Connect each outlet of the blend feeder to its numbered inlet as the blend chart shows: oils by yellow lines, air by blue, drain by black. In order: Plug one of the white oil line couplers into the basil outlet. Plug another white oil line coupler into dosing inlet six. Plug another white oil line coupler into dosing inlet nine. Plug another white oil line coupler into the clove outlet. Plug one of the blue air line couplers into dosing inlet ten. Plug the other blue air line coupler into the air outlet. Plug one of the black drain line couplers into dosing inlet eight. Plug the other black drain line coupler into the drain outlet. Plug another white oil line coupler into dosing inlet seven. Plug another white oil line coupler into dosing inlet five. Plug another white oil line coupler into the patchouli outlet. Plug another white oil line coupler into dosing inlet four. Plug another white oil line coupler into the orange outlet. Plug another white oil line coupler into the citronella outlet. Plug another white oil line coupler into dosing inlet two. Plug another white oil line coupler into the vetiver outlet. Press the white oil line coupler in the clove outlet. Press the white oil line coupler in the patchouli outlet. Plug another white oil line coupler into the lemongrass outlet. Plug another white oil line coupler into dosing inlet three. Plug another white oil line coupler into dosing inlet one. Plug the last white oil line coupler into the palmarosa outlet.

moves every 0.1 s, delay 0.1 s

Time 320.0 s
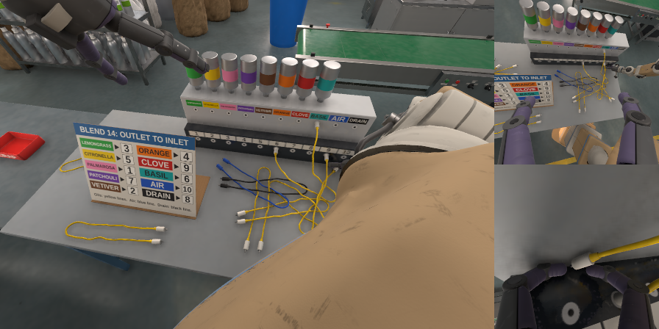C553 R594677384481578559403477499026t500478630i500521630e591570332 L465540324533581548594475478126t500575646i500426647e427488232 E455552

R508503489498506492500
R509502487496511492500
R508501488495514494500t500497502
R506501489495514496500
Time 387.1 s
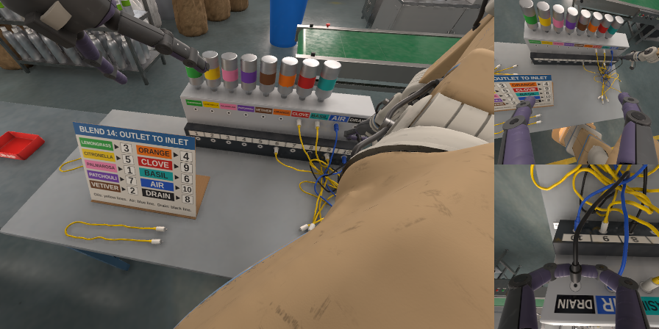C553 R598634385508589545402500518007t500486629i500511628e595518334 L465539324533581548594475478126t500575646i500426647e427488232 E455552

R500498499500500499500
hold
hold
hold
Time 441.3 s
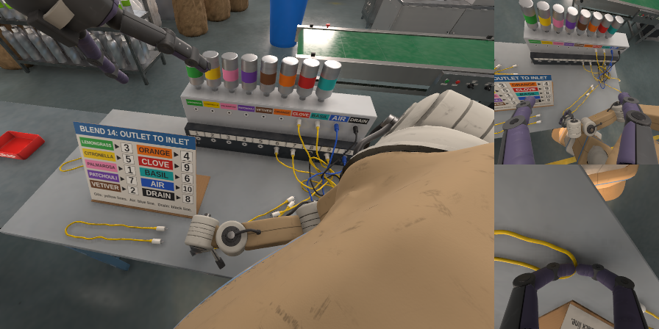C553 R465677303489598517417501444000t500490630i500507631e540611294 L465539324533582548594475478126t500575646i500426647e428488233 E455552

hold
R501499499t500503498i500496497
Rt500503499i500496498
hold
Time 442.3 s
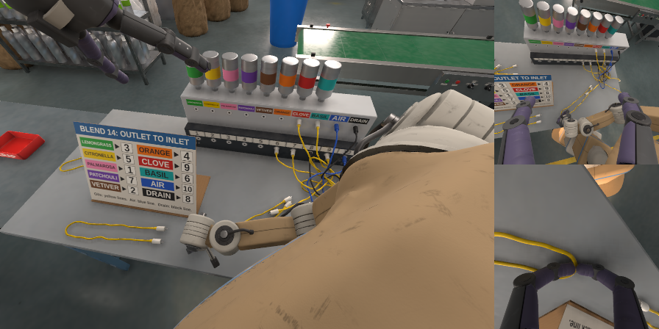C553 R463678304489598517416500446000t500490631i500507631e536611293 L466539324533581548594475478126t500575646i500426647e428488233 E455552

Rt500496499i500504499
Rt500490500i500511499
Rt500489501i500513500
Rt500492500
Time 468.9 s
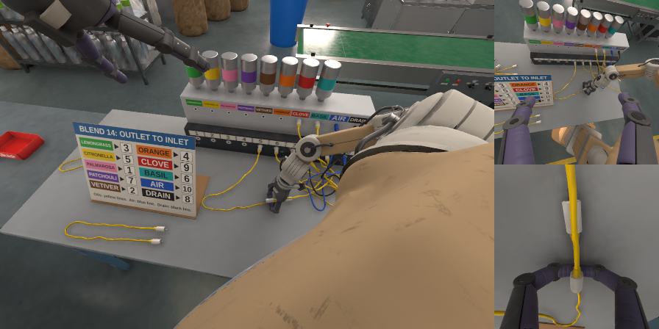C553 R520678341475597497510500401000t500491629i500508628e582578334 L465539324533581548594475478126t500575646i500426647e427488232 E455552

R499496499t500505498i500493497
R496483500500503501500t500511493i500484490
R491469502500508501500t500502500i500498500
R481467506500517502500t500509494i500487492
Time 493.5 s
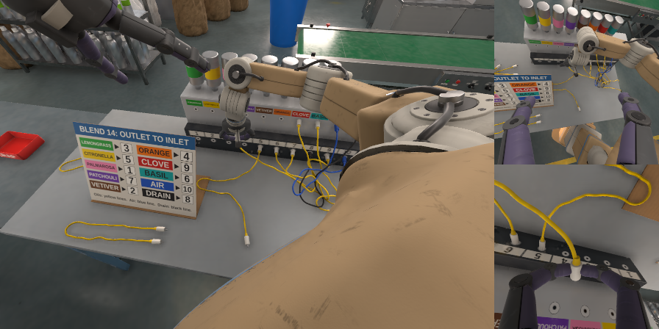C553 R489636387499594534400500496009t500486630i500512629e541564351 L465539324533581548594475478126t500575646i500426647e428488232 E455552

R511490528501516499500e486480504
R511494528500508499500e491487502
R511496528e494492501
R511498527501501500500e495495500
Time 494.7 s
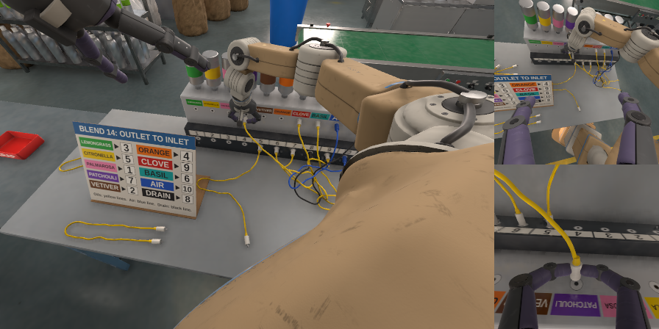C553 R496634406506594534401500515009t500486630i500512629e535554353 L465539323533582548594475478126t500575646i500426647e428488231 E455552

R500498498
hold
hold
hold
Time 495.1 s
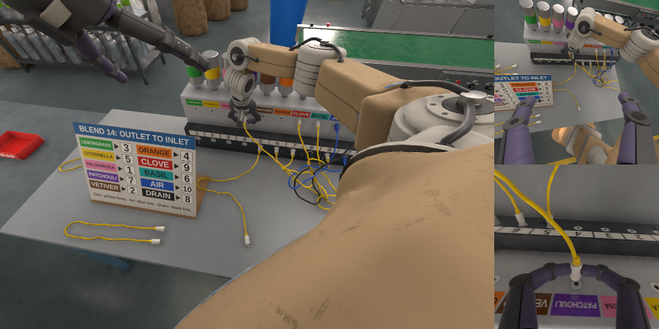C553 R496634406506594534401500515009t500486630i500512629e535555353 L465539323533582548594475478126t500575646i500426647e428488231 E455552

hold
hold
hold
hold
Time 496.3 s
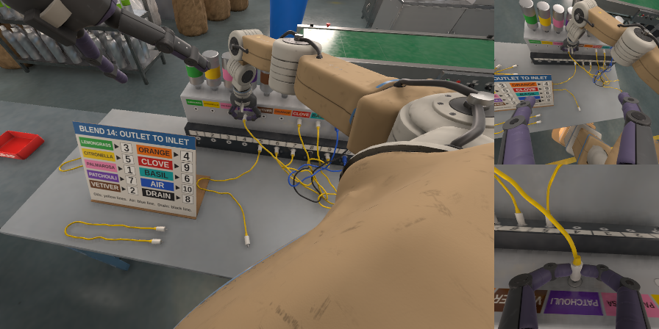C553 R496634410504597522401500516009t500487629i500512629e522551351 L466539323533581548594475478126t500575646i500426647e428488232 E455552

R501497504e488496496 Le502502503
R502498505
R504499505
R504500506
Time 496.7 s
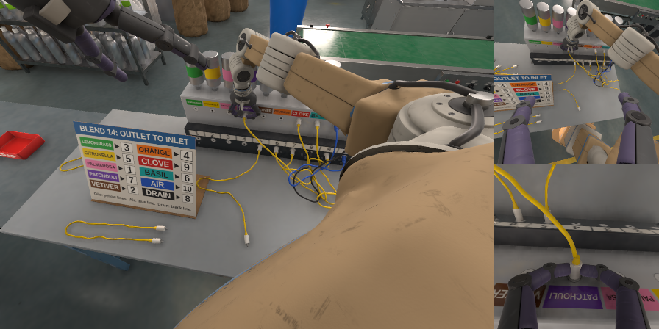C553 R496634413503597523401500516009t500486629i500511629e517550350 L465539324533581548594475478126t500575646i500426647e428488233 E455552

R503498506
R503497507
hold
R503496504
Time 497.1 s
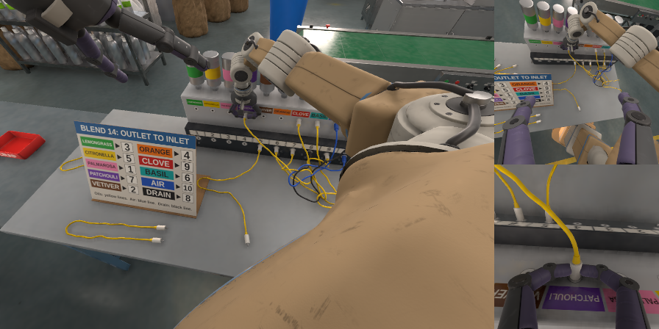C553 R497634414504597522401501515009t500486629i500511629e519550351 L465539324533581548594475478126t500575646i500426647e428488234 E455552

R503496501
hold
R503497501
hold
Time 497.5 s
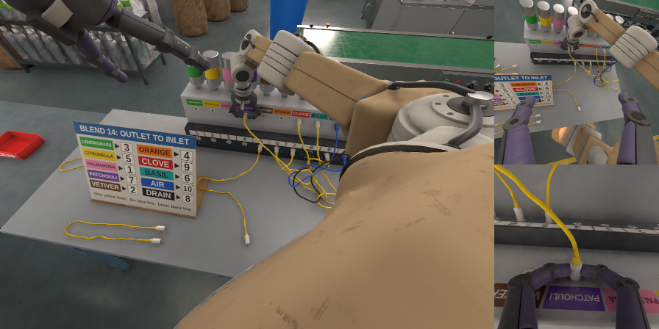C553 R497634413504597523401501515009t500486629i500511629e518550350 L465539324533581548594475478126t500575646i500426647e428488233 E455552

hold
R501498499500500500500
hold
hold
hold
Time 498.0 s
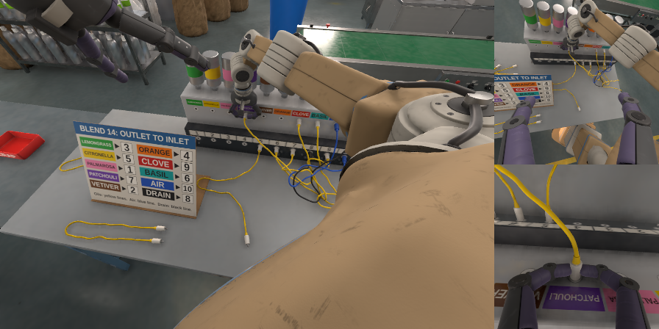C553 R497634413504597522401501515009t500486629i500511629e518550350 L465539324533581548594475478126t500575646i500426647e428488233 E455552

Rt500516491i500478485
Rt500507497i500490495
Rt500499500i500500501
R501499499t500497500i500502500
Ri500503500
hold
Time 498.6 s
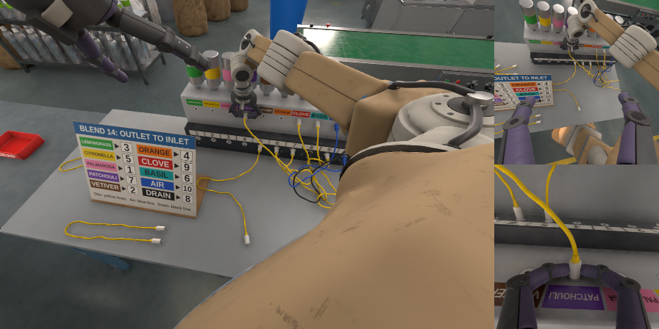C553 R497634413504597523401500515013t500483629i500513629e518550350 L465539324533582548594475478126t500575646i500426647e428488232 E455552

R501496497
R497490495503501501500e507504503
R498490484502501501500e521509506
R500493473499501500500
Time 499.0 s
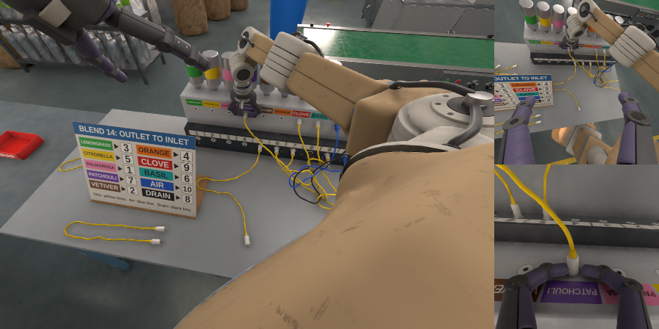C553 R496632413503597525401499516017t500480630i500514629e519550350 L466539323533581548594475478126t500575646i500426647e428487231 E455552

R501494472t500503498
R500491476
R499489479t500501500i500502500
R499490475500499500500t500500501i500502501e511491505
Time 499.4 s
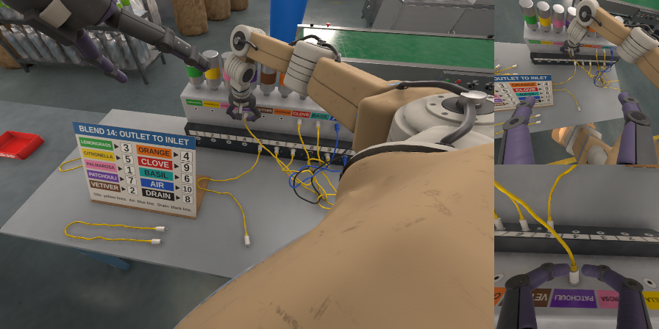C553 R495630404504597524401499517015t500483628i500514629e531554353 L466539323533581548594475478126t500575646i500426647e428488231 E455552

R500492463499498500500e520483506
R504495449499496499500t500499501e524482506
R511499442498490499500i500501501e527487504
R518502437498483499500e533494502
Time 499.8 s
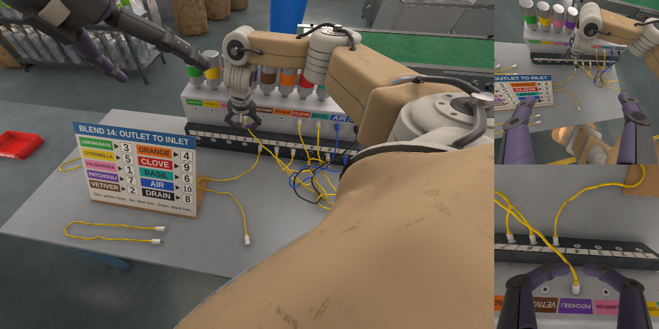C553 R496627388503597525401500512017t500483629i500516630e540549355 L466539323533582548594475478126t500575646i500426647e428487231 E455552

R522503435498478500500e534500499
R523504436498477500500e530503497
R527504439498476499500e531501497
R533506443499476499500
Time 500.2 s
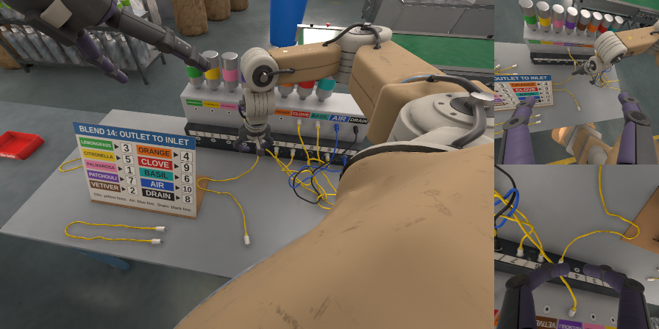C553 R504630362495597524402500481017t500482630i500517631e554548355 L465539323533582548594475478126t500575646i500426647e428488232 E455552

R541507452499476499500
R550509460498476499500
R555510466498477500500
R557510468499477500500
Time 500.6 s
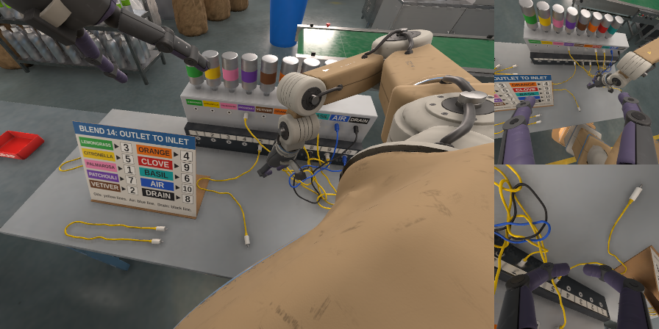C553 R523633344489597520414501449018t500482630i500517631e572549351 L465539324533581548594475478126t500575646i500426647e428488232 E455552

R557509468499476500500
R558509468499476500500
R556511473500476500500e550464445
R556516478501476500500
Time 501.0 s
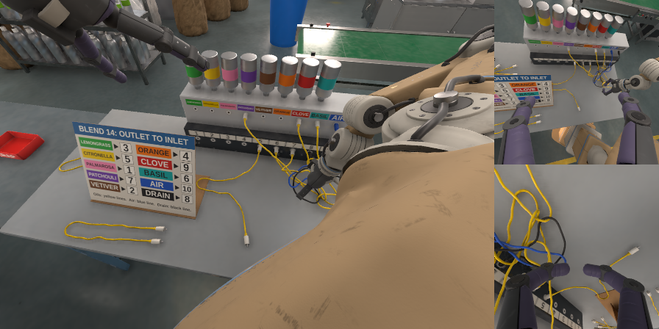C553 R546638331484598514436500423018t500482630i500517631e599539333 L465539324533582548594475478126t500575646i500426647e427488232 E455552

R552526491500476501500
R549538504500475500500
R538545516500478500500e488517520
R529548522501482500500e476525534
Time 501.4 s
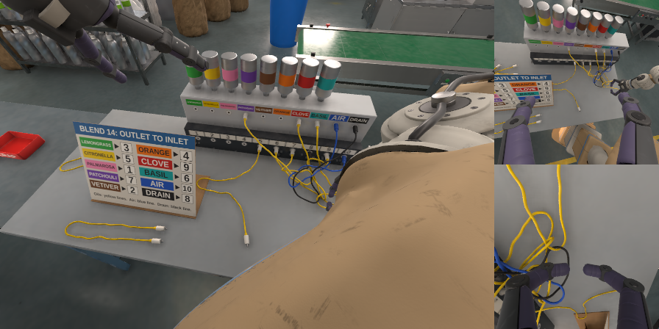C553 R566652330481598507466500406018t500482630i500517631e608532322 L465539324533581548594475478126t500575646i500426647e427488233 E455552

R516533516501489500500e480522528
R506513505
hold
R500498497
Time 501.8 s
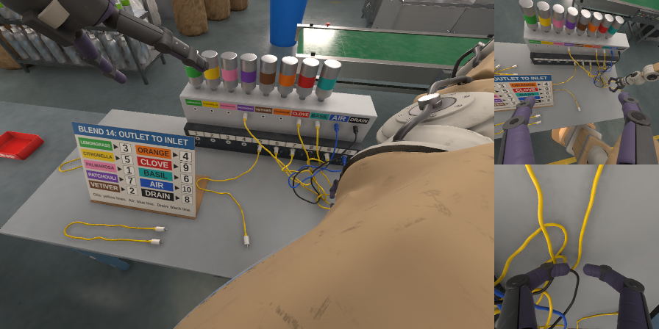C553 R572663335479598505479500402018t500482630i500517631e601540331 L465539324533581548594475478126t500575646i500426647e427488231 E455552

hold
hold
hold
R499499499
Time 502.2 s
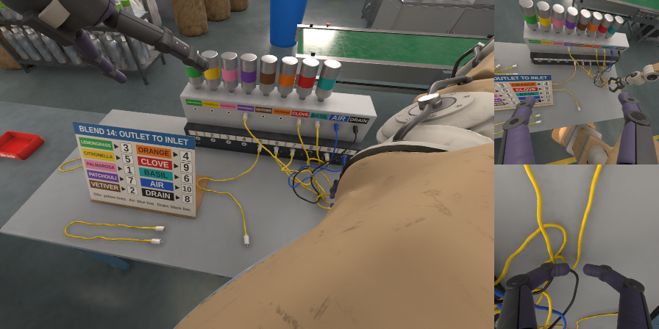C553 R572663335480598505479501402018t500482630i500517631e601540331 L465539324533582548594475478126t500575646i500426647e427488232 E455552

hold
hold
hold
hold
R505506495499499499500
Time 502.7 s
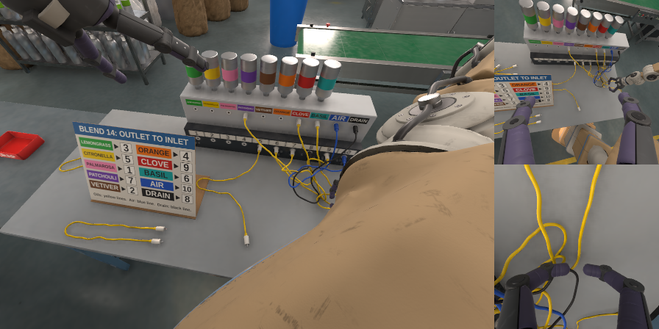C553 R572663335480598505479501402018t500482630i500517631e601540331 L465539324533581548594475478126t500575646i500426647e427488232 E455552

R509515491499499498500
R508521492499499498500
R504522495499499498500
R501519497
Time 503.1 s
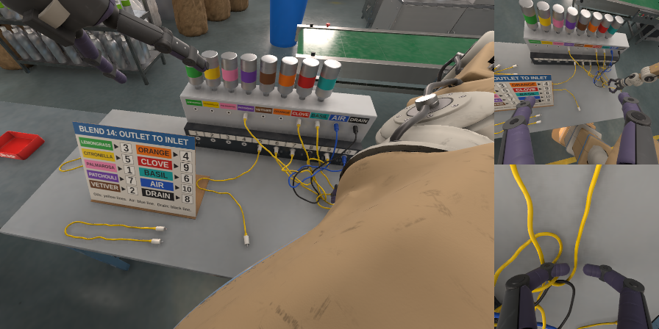C553 R575669333482598503480500402018t500482630i500517631e598545334 L465539324533582548594475478126t500575646i500426647e427488232 E455552

R500515498e492517504
R500511498
R501507498
R500503499
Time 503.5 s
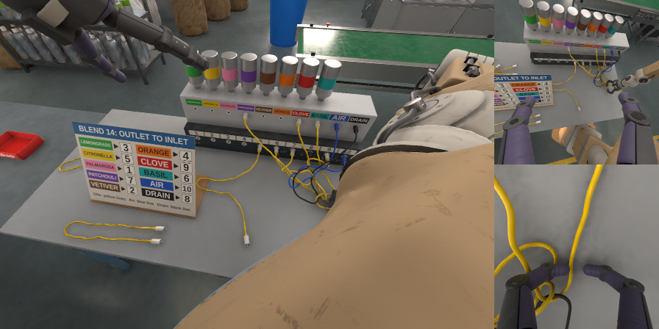C553 R575676332483598503480499402018t500482630i500517631e594552337 L465539324533582548594475478126t500575646i500426647e427488232 E455552

hold
Rt500500501
Rt500505501i500495500
hold
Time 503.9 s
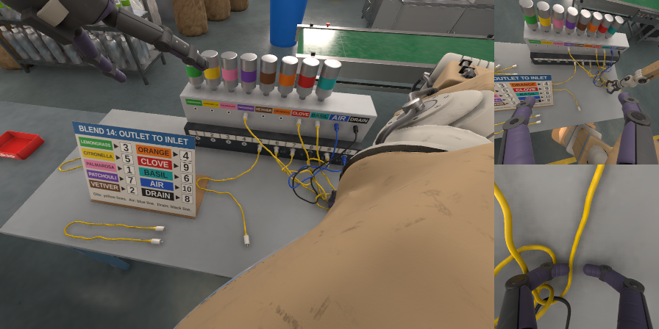C553 R575678332483598503480499402018t500482630i500517631e594553337 L465539324533581548594475478126t500575646i500426647e427488232 E455552

Rt500505500i500495500
Rt500504500i500495500
Ri500495500
Rt500503500i500495500
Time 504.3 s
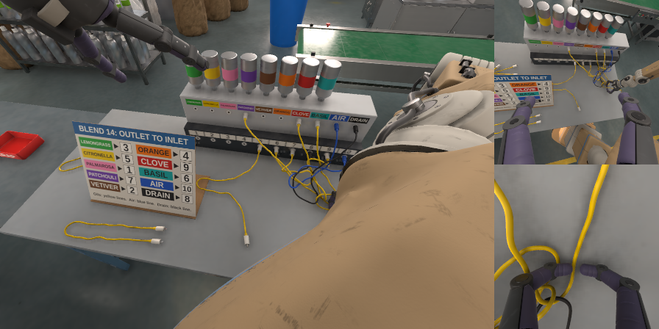C553 R575677332483598503480500402008t500487630i500511631e594553337 L465539324533582548594475478126t500575646i500426647e427488232 E455552

Rt500504500i500495500
Rt500504500i500495500
Rt500505500i500495500
Rt500500499i500494499
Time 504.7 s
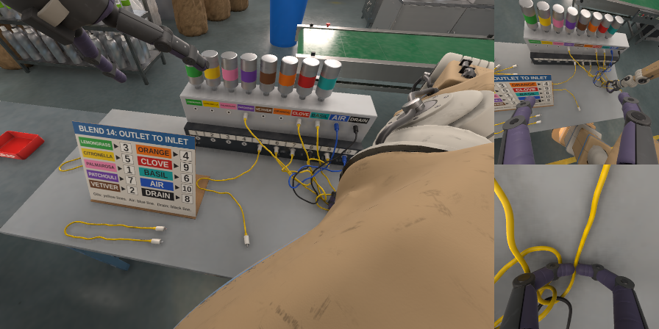C553 R575677332483598503480500402000t500489630i500506631e594553337 L465539324533582548594475478126t500575646i500426647e427488232 E455552

Rt500501499i500497498
Rt500504497i500494496
Rt500507496i500492494
Rt500507496i500491494
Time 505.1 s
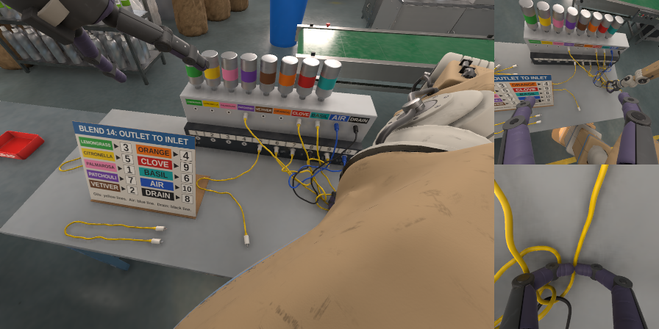C553 R575677332483598503480500402000t500489630i500505631e594553337 L465539324533581548594475478126t500575646i500426647e427488232 E455552

hold
hold
hold
hold
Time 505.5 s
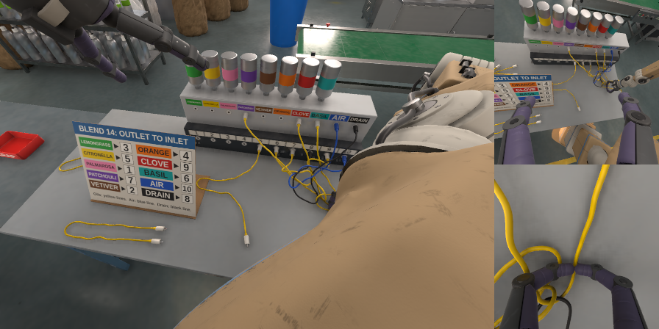C553 R575677332483598503480500402000t500489630i500505631e594553337 L465539324533582548594475478126t500575646i500426647e427488232 E455552

hold
R500495496
R500492495
R499490494
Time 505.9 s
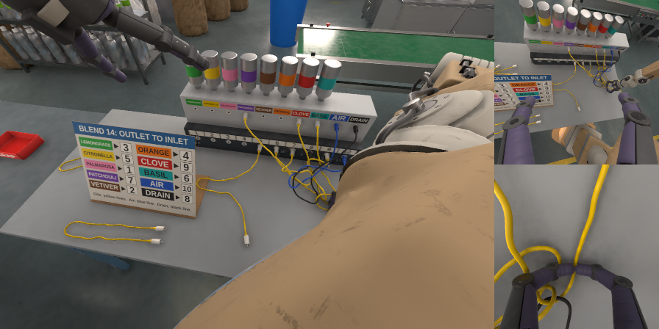C553 R575677332483598503480499402000t500489630i500505631e594552337 L465539324533582548594475478126t500575646i500426647e427488232 E455552

R499489494t500505498i500493496
R499489494t500504498i500495497
R499491495
hold
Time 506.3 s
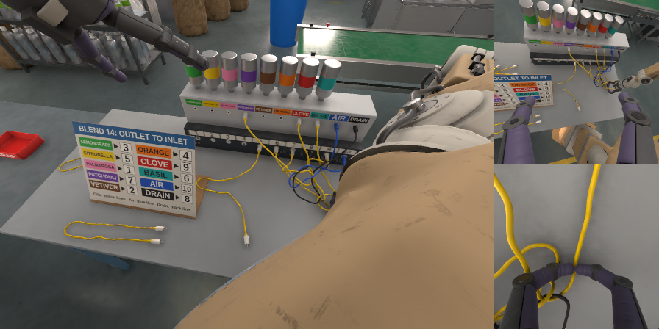C553 R575673330483598503480499402000t500489631i500505631e596549336 L465539324533581548594475478126t500575646i500426647e427488232 E455552

hold
hold
hold
hold
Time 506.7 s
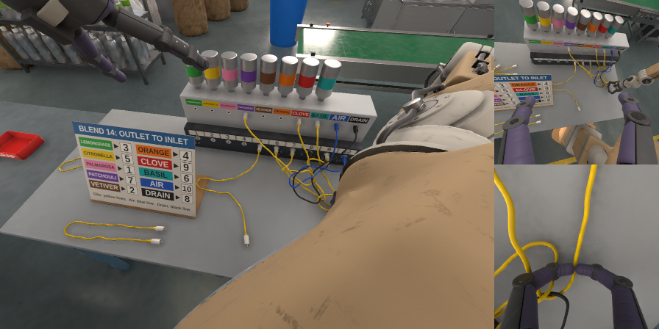C553 R575672329483598503480499402000t500489631i500505632e596548335 L465539324533582548594475478126t500575646i500426647e427488232 E455552

hold
hold
hold
hold
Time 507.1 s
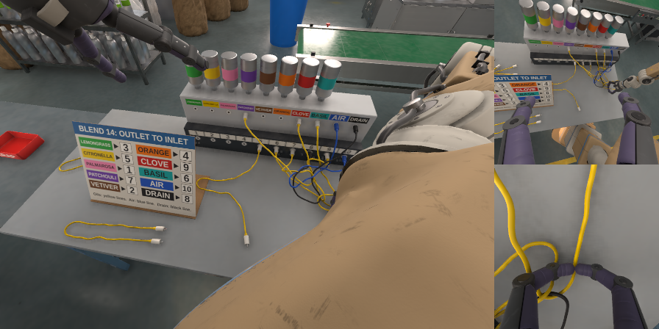C553 R575672329483598503480499402000t500489631i500505632e596548335 L465539324533582548594475478126t500575646i500426647e427488232 E455552

hold
hold
hold
R489495490500509498500
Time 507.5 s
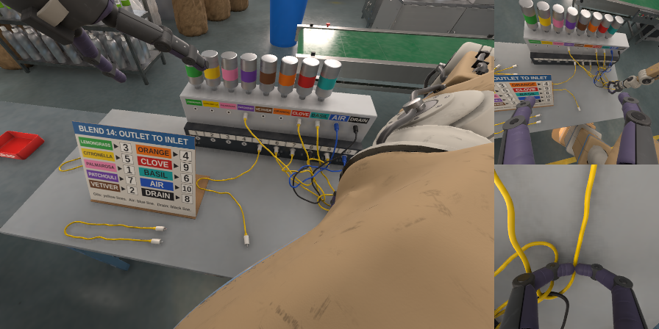C553 R575672329483598503480499402000t500489631i500505632e596548335 L465539324533582548594475478126t500575646i500426647e427488232 E455552

R477493481500518497500
R470493478500520497500
R469494480500519498500t500505497i500494496
R469495484500516499500i500493495
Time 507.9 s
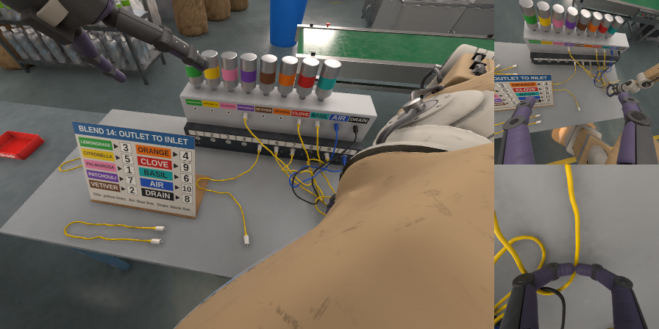C553 R567671324487599506461500408000t500489631i500505632e595550336 L465539324533582548594475478126t500575646i500426647e427488232 E455552

R467496486500515500500i500494496
R466497487500514500500t500504498
R466497488500514500500i500495497
R465497489500513500500
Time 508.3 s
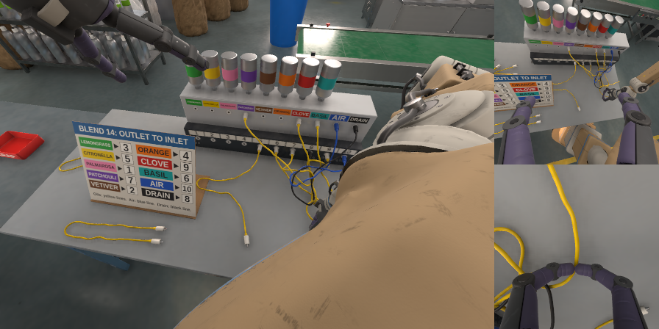C553 R554669318489599508442500419000t500489631i500505631e591556339 L465539324533582548594475478126t500575646i500426647e427488232 E455552

R466498489500511500500t500505497i500494496
R465499489500510500500t500504498i500495497
R465499490500509500500t500505497i500494496e464520511
R466499491500508500500i500493496
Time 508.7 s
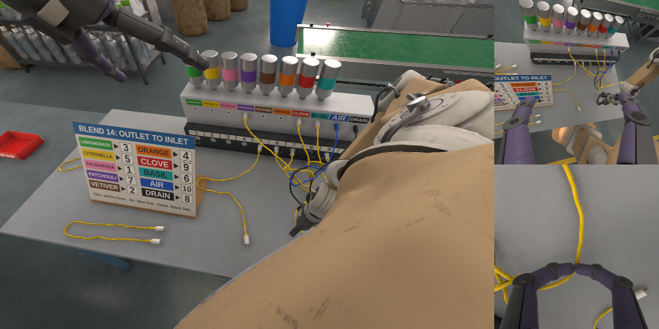C553 R539669314490599510428500430000t500489631i500505631e581565342 L465539324533582548594475478126t500575646i500426647e427488232 E455552

R468499492500508500500t500506497i500492495
R480499495i500491494
R493499497500502499500t500507496
hold
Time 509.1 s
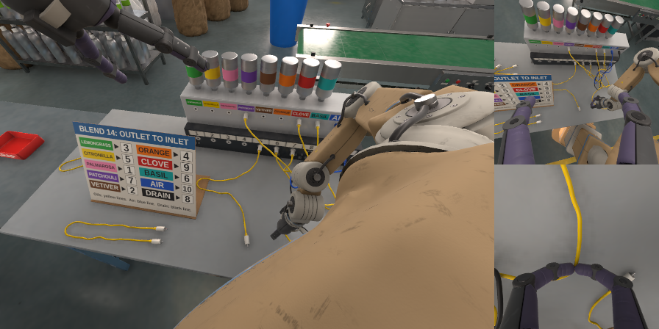C553 R528669312491599511422500438000t500489631i500505631e567573345 L465539324533582548594475478126t500575646i500426647e428488232 E455552

R500499498
hold
hold
hold
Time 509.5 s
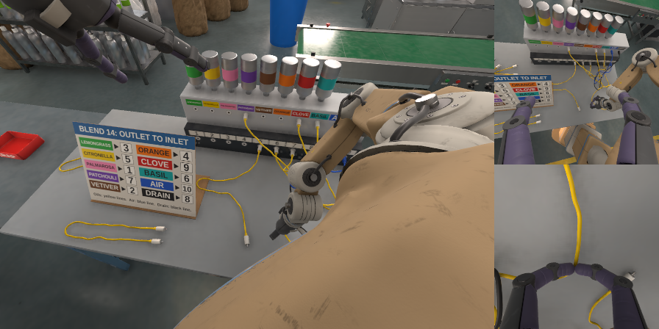C553 R527669312491599511421500438000t500489631i500505631e565573345 L465539324533582548594475478126t500575646i500426647e427488232 E455552

hold
R500487507498499499500
R501476515497498497500
R501470519496497496500
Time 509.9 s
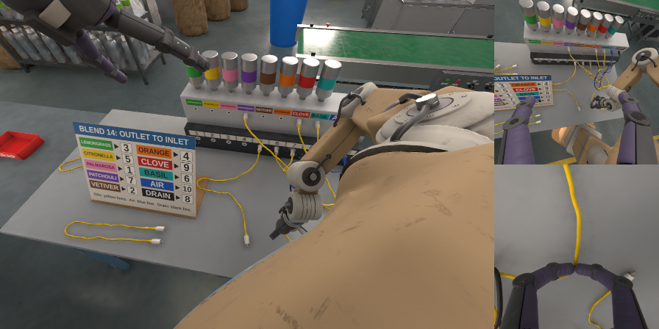C553 R527668313492599510422500438000t500489631i500505631e566572346 L465539324533581548594475478126t500575646i500426647e427488232 E455552

R500470520497497496500
R498470519498497497500
R497471519499497498500
R495471518
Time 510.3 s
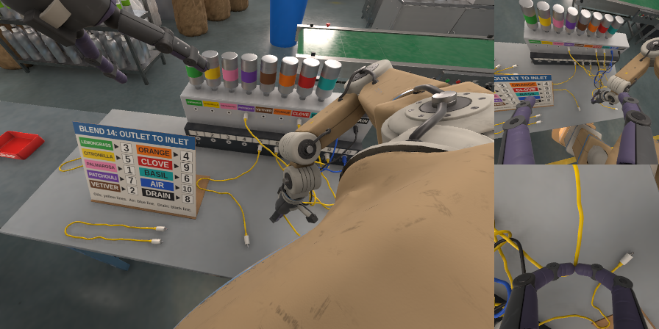C553 R527655321495600506424500435000t500489631i500505631e567562350 L465539324533581548594475478126t500575646i500426647e428488232 E455552

R493472517500498499500
R495482511
hold
Ri500492495
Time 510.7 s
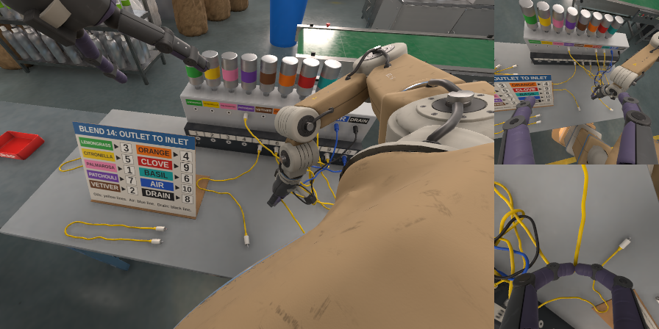C553 R524646328495600506426500433000t500490631i500505631e567555351 L465539324533581548594475478126t500575646i500426647e427488232 E455552

Rt500504497i500494496
R501498498500499500500t500504498i500495497
hold
hold
